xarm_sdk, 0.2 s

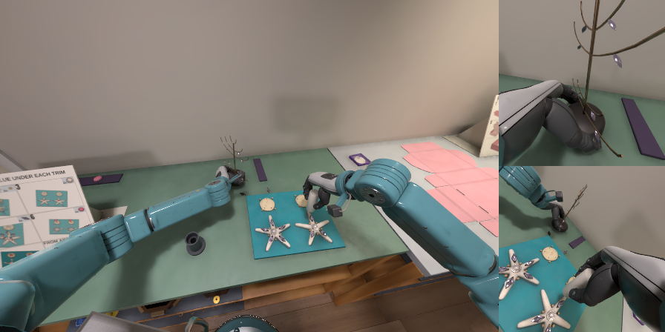R 478 -125 140, 0 0 -100, 87 50 0, 21, tips 15 28 124, 21 64 126, 4 63 125. L 631 158 30, 57 -42 -70, -63 -78 -5, 76, tips 14 -2 124, 20 -91 125, 4 -95 125. Base. Head 10 44. Camera 156 15 571, 71 13 -70, 18 -98 0
right.set_servo_cartesian([478.1, -124.9, 140.2, -180.0, 0.0, 119.9])
right.set_gripper_position(183)
right.move_thumb(15.4, 27.7, 124.4)
right.move_index(21.2, 64.1, 126.0)
right.move_middle(4.1, 62.7, 124.6)
left.set_servo_cartesian([631.0, 158.4, 30.2, -176.3, -45.1, -41.6])
left.set_gripper_position(670)
left.move_thumb(13.9, -2.3, 124.4)
left.move_index(20.1, -91.2, 125.3)
left.move_middle(4.1, -94.8, 125.4)
base.move(0.0, 0.0, 0.0)
head.move(10.1, 44.1)

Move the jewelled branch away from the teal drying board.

right.set_servo_cartesian([477.3, -125.0, 140.6, -180.0, 0.0, 119.9])
right.set_gripper_position(52)
right.move_thumb(15.9, 35.6, 122.5)
right.move_index(20.8, 58.4, 124.6)
right.move_middle(4.2, 60.7, 123.9)
left.set_servo_cartesian([634.5, 172.2, 34.2, -176.3, -45.1, -49.1])
left.set_gripper_position(538)
left.move_thumb(20.1, -39.5, 120.3)
left.move_index(20.1, -65.4, 123.5)
left.move_middle(4.4, -84.3, 125.2)
base.move(0.1, -0.2, 0.0)
